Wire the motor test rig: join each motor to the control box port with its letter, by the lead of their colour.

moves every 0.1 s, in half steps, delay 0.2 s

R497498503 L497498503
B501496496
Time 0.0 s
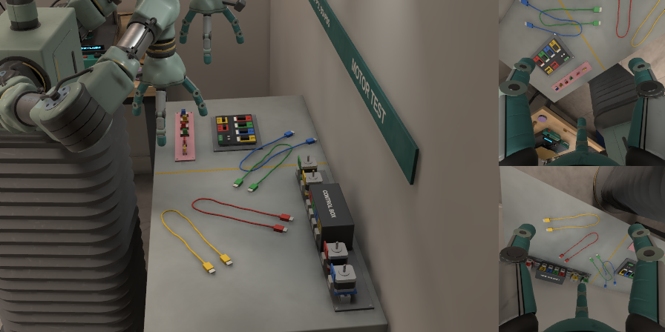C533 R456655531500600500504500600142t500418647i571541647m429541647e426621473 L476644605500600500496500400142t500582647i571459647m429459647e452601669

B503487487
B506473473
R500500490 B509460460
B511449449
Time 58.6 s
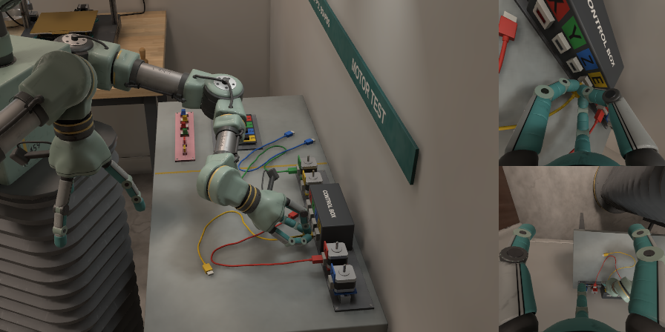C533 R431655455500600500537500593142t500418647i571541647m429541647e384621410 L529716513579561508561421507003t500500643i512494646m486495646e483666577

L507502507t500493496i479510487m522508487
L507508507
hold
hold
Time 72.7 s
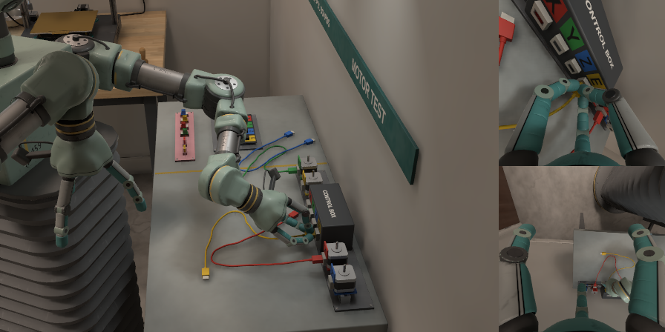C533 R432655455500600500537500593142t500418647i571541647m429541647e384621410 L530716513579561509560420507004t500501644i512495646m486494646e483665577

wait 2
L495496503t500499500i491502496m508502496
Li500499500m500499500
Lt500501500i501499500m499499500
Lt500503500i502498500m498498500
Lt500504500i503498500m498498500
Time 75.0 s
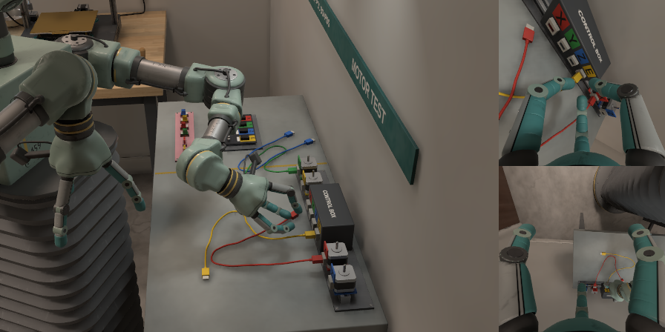C533 R432655455500600500537500593142t500418647i571541647m429541647e384621410 L520705513579561510560420508026t500521646i518489646m481489646e484659576

L482510539499452503500
L483518541499452503500
L485524544498452504500e492464465
L487530548498452504500e492470468
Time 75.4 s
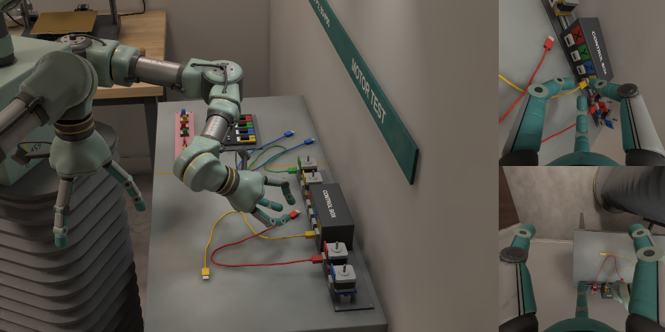C533 R432655455500600500537500593142t500418647i571541647m429541647e384621410 L517704518574562526558421521026t500521646i518489646m481489646e483653571

L492536552498452504500
L496538550499456503500
L501540544498462501500
L503536536498472501500
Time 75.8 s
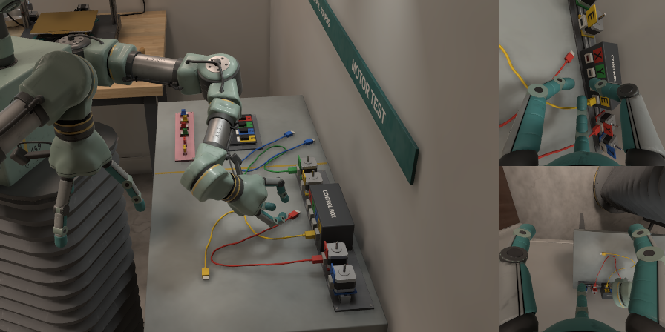C533 R432655455500600500537500593142t500418647i571541647m429541647e384621410 L515708524565563542553423535026t500521646i518489646m481489646e482648566

L504526526
L503516517
L502508511
hold
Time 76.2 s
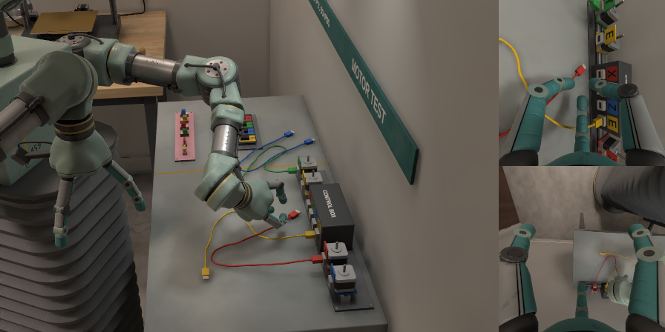C533 R432655455500600500537500593142t500418647i571541647m429541647e384621410 L515715531554564554545423546026t500521646i518489646m481489646e482649565

hold
L499498503
hold
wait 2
L507500512
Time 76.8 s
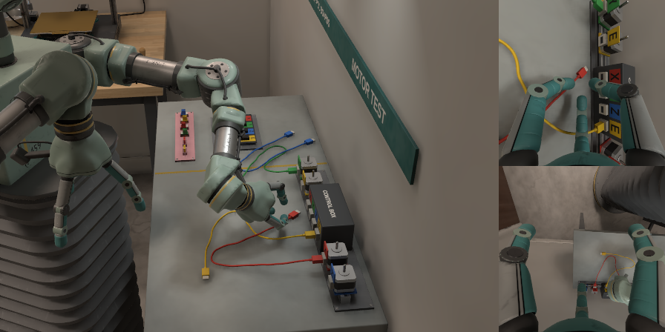C533 R432655455500600500537500593142t500418647i571541647m429541647e384621410 L515716532554564555545423546026t500521646i518489646m481489646e482651565

L518504522
L535516537
L544528548
L540538546
L529540536
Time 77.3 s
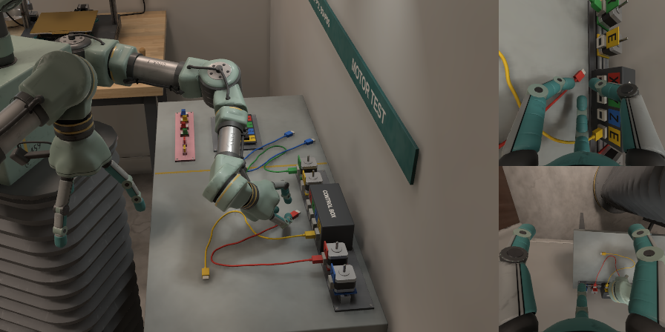C533 R432655455500600500537500593142t500418647i571541647m429541647e384621410 L519718536554564555545423546026t500521646i518489646m481489646e482652568

L515536521
L506528510
hold
L499510503
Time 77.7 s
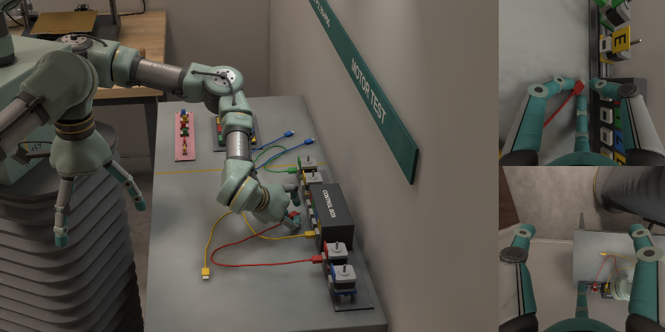C533 R432655455500600500537500593142t500418647i571541647m429541647e384621410 L524724541553564555545423546026t500521646i518490646m482490646e483659573

Li500497501
Li500496502m499496502
L499506506i500495502m499495502
Li500494502m498494502
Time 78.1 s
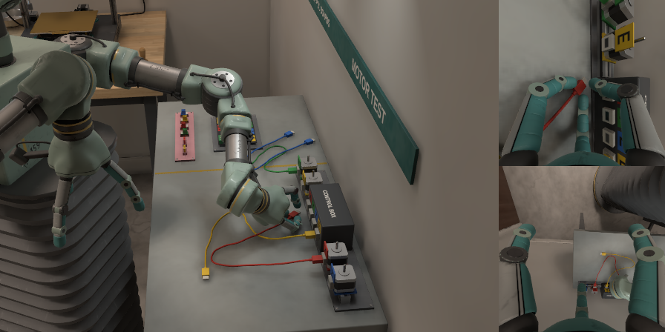C533 R431655455500600500537500593142t500418647i571541647m429541647e384621410 L524725541554564555545423546024t500521646i519493645m483493645e483660573

Lt500495500i495498501m503498501
Lm503499501
Li495499500
Lt500495500i495499500m504499501
Li499496500m499496501
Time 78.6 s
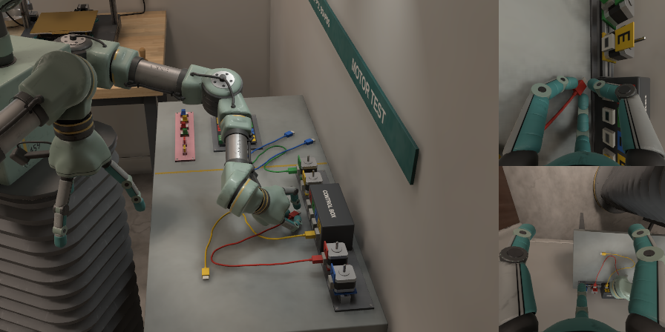C533 R432655455500600500537500593142t500418647i571541647m429541647e384621410 L524725541554564555545423546018t500517646i516495646m485494646e483660573

Lt500495500m499496501
Lt500495500
Lt500495500i500496501
Lt500495500
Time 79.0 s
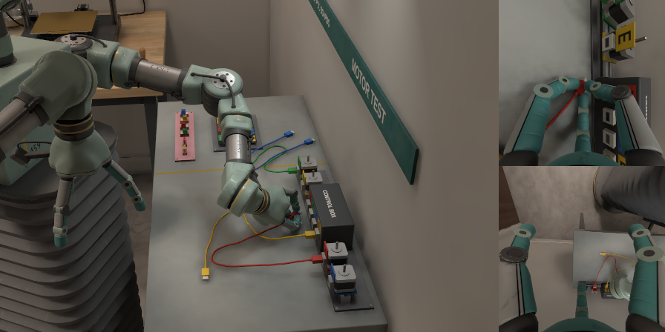C533 R432655455500600500537500593142t500418647i571541647m429541647e384621410 L524725541554564555545423546013t500512646i515495646m485495646e483660573

Lt500495500
Lt500499499i497498500m503498500
Lt500497497i493500497m507501497
Lt500494495i489503495m511503495
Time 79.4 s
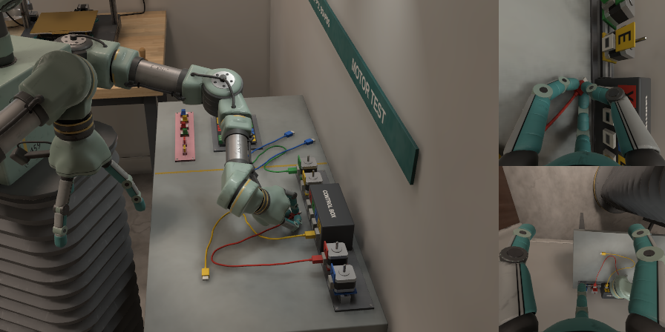C533 R432655455500600500537500593142t500418647i571541647m429541647e384621410 L524725541554564555545423546009t500507647i515495646m485495646e483660573

Lm511503495
hold
Lt500496498m510502496
Lm511502496
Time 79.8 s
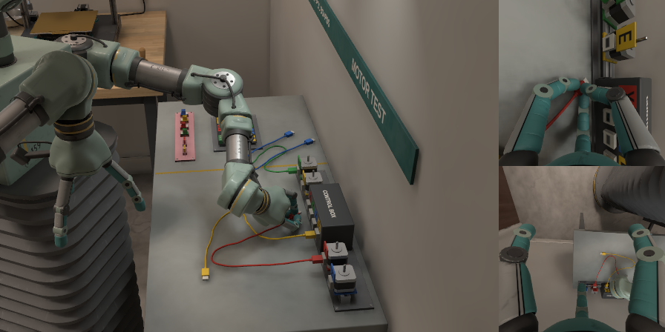C533 R432655455500600500537500593142t500418647i571541647m429541647e384621410 L524726541554564555545423546006t500505645i514496645m486496645e483661573

hold
Li489502496
hold
L495500503t500495498i488502495m512502495
L492490503i487503494m513503494
L485478502t500494497m514503493
L473456502499508503500i486503493
L462438500498518501500e510456524
L457430499498528504500t500496498
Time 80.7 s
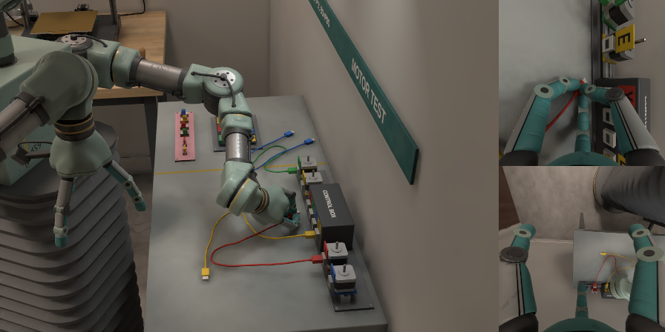C533 R432655455500600500537500593142t500418647i571541647m429541647e384621410 L523724541554564555545423546005t500504644i513496645m487495645e483660573

L453434501498536504500m514504493
L458446500498542504500
L465458501498544504500
L475472501498544501500t500497498
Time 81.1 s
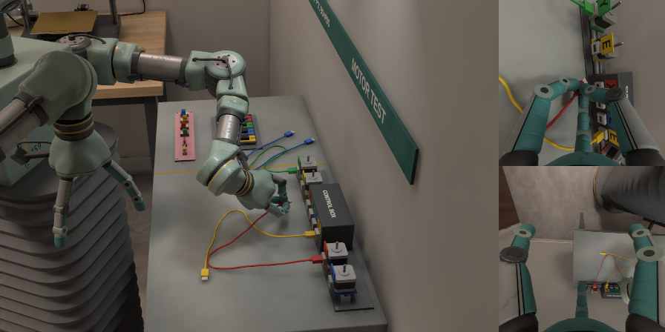C533 R432655455500600500537500593142t500418647i571541647m429541647e384621410 L517714540560566545553425539005t500504644i513496645m487495645e485651579

L482482502498544501500
L492494503499544498500i485503492m515503492
L500502504501546497500
L515514505501546497500t500497499
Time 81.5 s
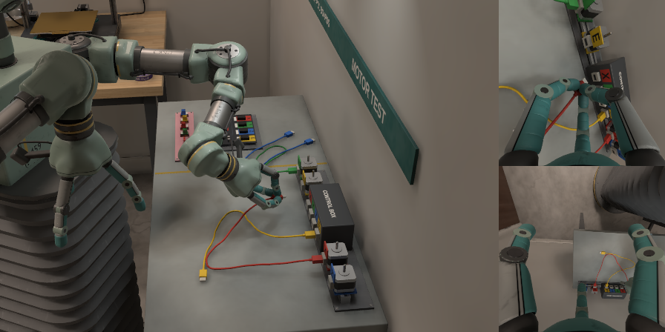C533 R432655455500600500537500593142t500418647i571541647m429541647e384621410 L513710539569567528562426526005t500504644i513496645m487495645e486649587

L529522505501544494500m514503493
L542528507501536494500
L546528506501526494500t500498499m515503493
L538520505
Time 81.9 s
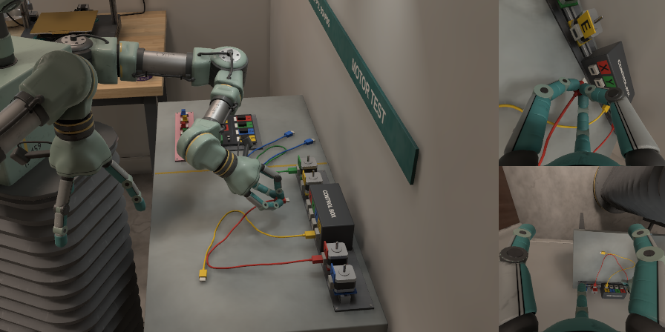C533 R432655455500600500537500593142t500418647i571541647m429541647e384621410 L515712539574566513565425511005t500504644i513495645m487495645e486657599

L526514505
L513506502m515504492
L507502503
hold
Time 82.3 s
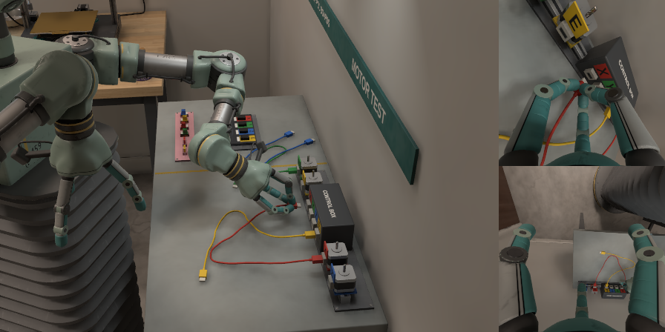C533 R432655455500600500537500593142t500418647i571541647m429541647e384621410 L522716540576564505564423504005t500504645i513495645m487495645e484662605

Lm516503492
hold
hold
Lm515503492
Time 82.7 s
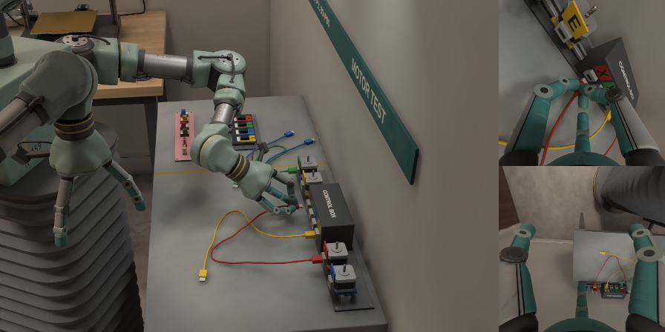C533 R432655455500600500537500593142t500418647i571541647m429541647e384621410 L523717540577564505564423504005t500504645i513495645m487495645e484662605

Lt500499499
Li484503492
hold
Li484502492
hold
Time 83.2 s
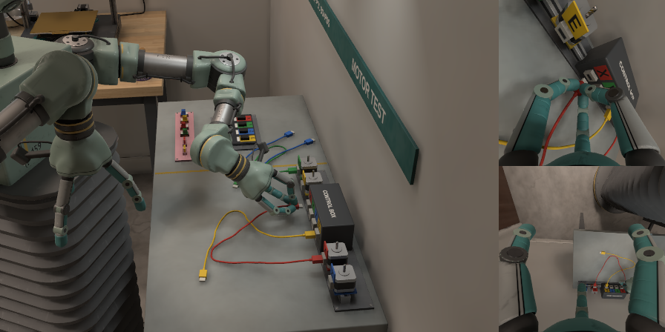C533 R432655455500600500537500593142t500418647i571541647m429541647e384621410 L523717540576564505564423504006t500504644i513495645m487495645e484662605

L498498501500500496500
L500496500500500488500
L502496499500502486500m516503492
L504496500502502487500
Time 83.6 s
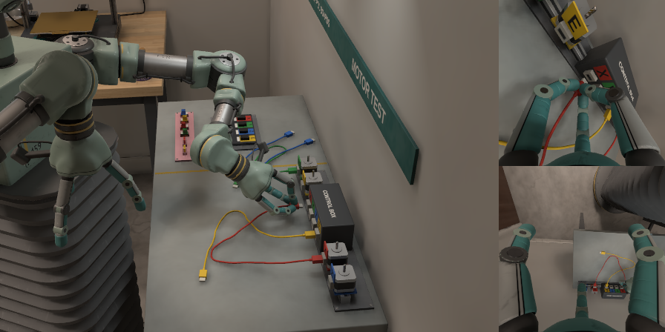C533 R432655455500600500537500593142t500418647i571541647m429541647e384621410 L523717540577564505563423504006t500504644i513495645m487495645e484662605

L506498501
L508498502
L511498503
L511496503
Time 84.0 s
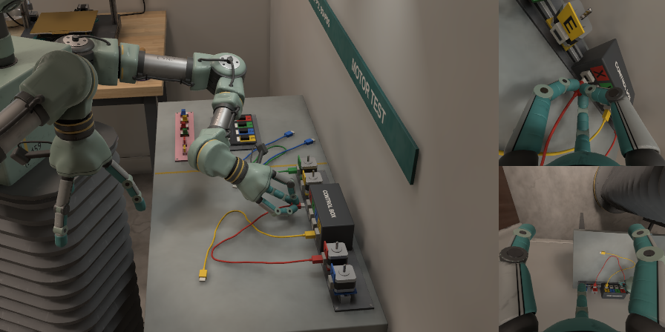C533 R432655455500600500537500593142t500418647i571541647m429541647e384621410 L524716540581559504559419503006t500504644i513495645m487495645e484664605

L509496504
hold
hold
Li484503492
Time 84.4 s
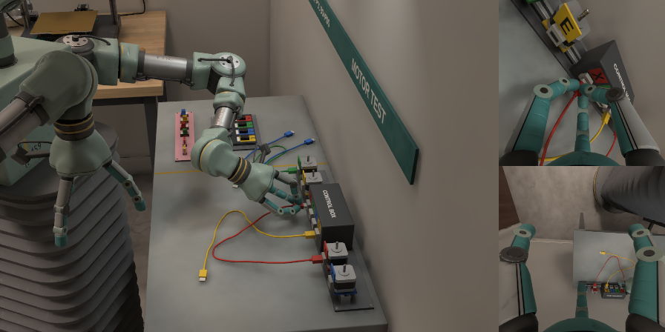C533 R432655455500600500537500593142t500418647i571541647m429541647e384621410 L526716540581559504559419503005t500504644i513495645m487495645e484664605

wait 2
L506498501t500495498i478506487m522506487
L508498502i477507486m523507486
L509498504
Lm522506487
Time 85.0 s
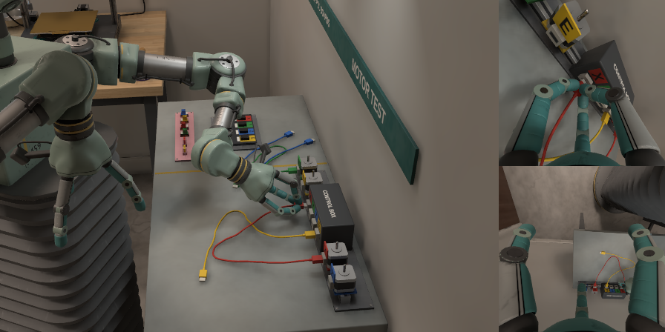C533 R432655455500600500537500593142t500418647i571541647m429541647e384621410 L526716540581559504559419503005t500503644i513495645m487495645e484664605

hold
L508500502
hold
hold
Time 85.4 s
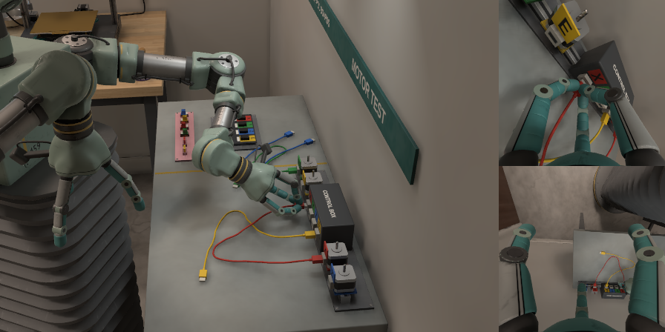C533 R431655455500600500537500593142t500418647i571541647m429541647e384621410 L526716540581559504559419503004t500503644i513495645m487495645e484664605

Lm523506486
hold
hold
L509500506
Lt500497499i477507486
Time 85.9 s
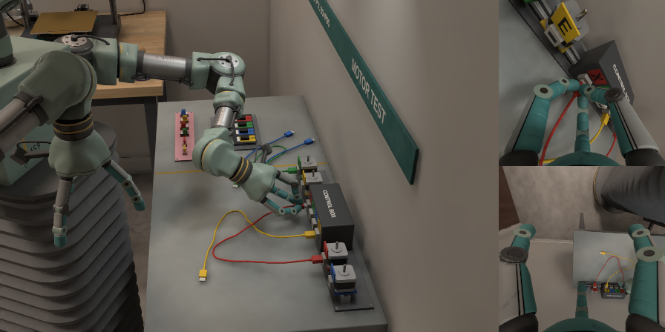C533 R431655455500600500537500593142t500418647i571541647m429541647e384621410 L527716539581559504559419503004t500502644i513495645m487495645e484664605

L510498508
hold
L510498505
L510500505
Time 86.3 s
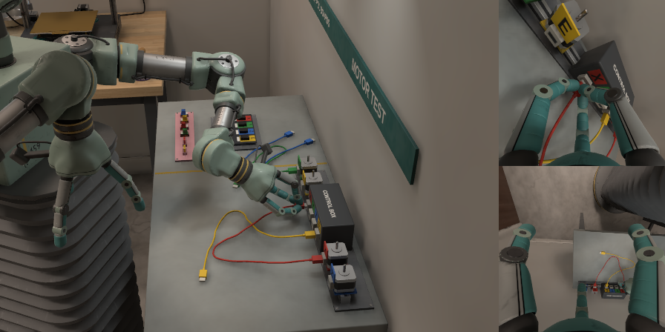C533 R431655455500600500537500593142t500418647i571541647m429541647e384621410 L527716540581559504559419503004t500502644i513494645m487494645e484664605

hold
hold
L509496506
L508494509
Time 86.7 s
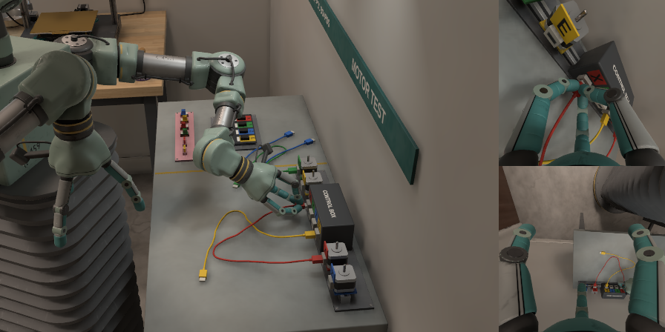C533 R431655455500600500537500593142t500418647i571541647m429541647e384621410 L527716540581559504559419503004t500502644i513494645m487494645e484663605

hold
hold
L507502507m524506486
L507508507i477507485
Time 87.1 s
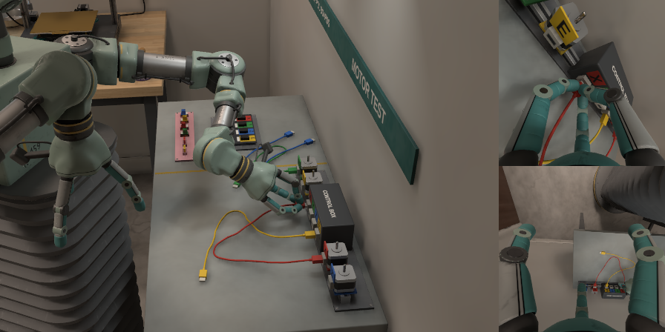C533 R432655455500600500537500593142t500418647i571541647m429541647e384621410 L527716540581559504559419502004t500502644i513494645m487494645e484663606

Lt500498499
Li476507485
L509498506
L509492506
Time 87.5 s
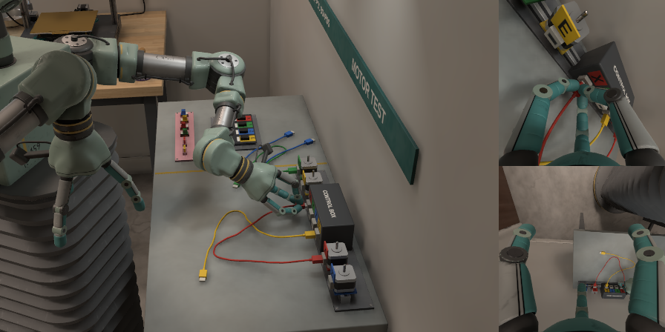C533 R431655455500600500537500593142t500418647i571541647m429541647e384621410 L527717540581559504559419503004t500502644i513494645m487494645e484664606

hold
hold
L506500506
L506506506
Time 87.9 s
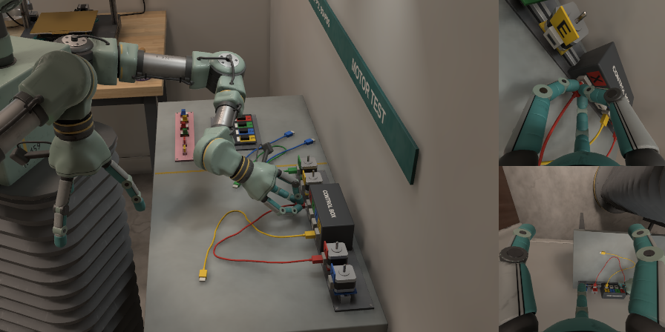C533 R432655455500600500537500593142t500418647i571541647m429541647e384621410 L527716540581559504559419502004t500502644i513494645m487494645e484663606

L506508506
L507506507m524507486
L509498506
L509492506
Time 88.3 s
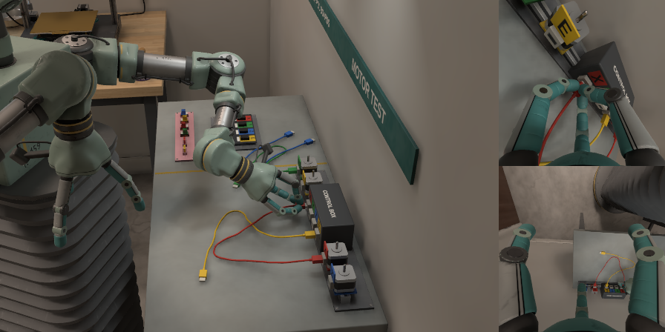C533 R431655455500600500537500593142t500418647i571541647m429541647e384621410 L527717540581559504559419503004t500502644i513494645m487494645e484664606

L509490506
hold
L507500507
L507506507
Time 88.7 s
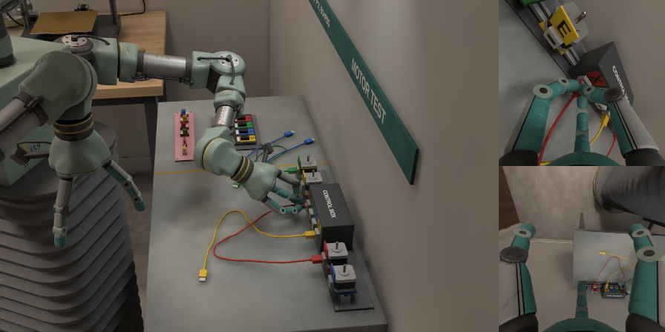C533 R432655455500600500537500593142t500418647i571541647m429541647e384621410 L527716540581559504559419502004t500502644i513494645m487494645e484663606

L506508506
hold
L509502506
L509498506
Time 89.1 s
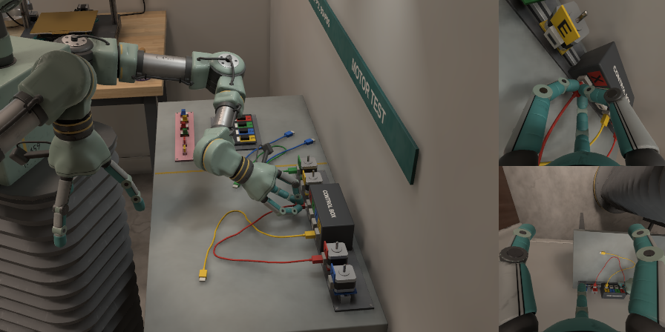C533 R431655455500600500537500593142t500418647i571541647m429541647e384621410 L527717540581559504559419503004t500502644i513494645m487494645e484664606

L509496506
hold
hold
Li476506486
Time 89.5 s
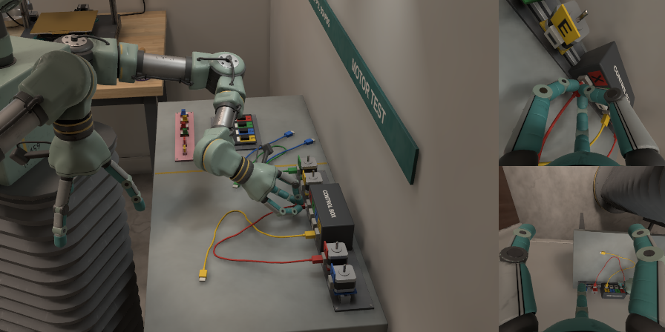C533 R431655455500600500537500593142t500418647i571541647m429541647e384621410 L527717540581559504559419502004t500502644i513494645m487494645e484664606

hold
hold
L509496506
L509492504
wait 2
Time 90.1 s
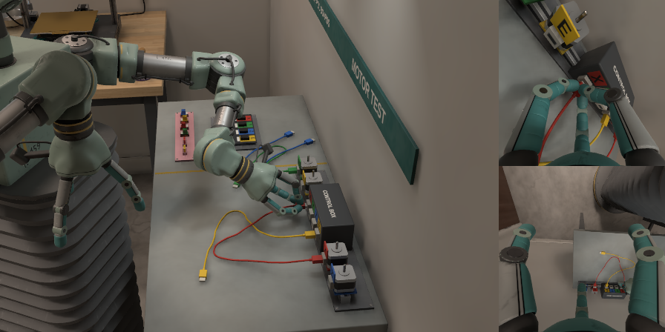C533 R431655455500600500537500593142t500418647i571541647m429541647e384621410 L527717540581559504559419502004t500502644i513494645m487494645e484664606

L508502505
L508508505
hold
hold
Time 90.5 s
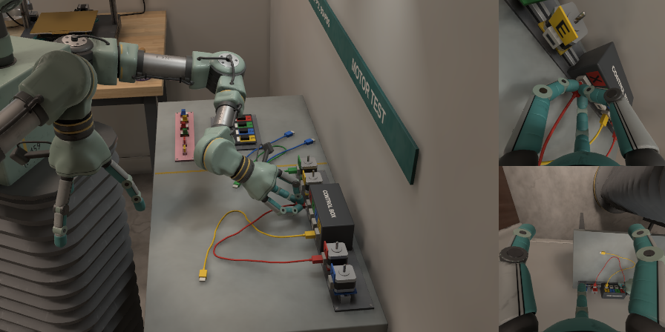C533 R431655455500600500537500593142t500418647i571541647m429541647e384621410 L527716540581559504559419503004t500502644i513494645m487494645e484663605

L509498506
L509492506
L510490505
hold
